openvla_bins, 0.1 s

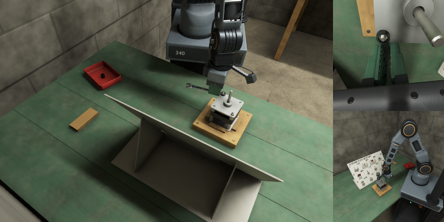R 164 -73 810, -2 67 74, -36 68 -63, 11. Base. Camera 1465, 1 -67 -74

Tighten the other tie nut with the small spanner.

128 128 128 128 130 129 0 128 128 128
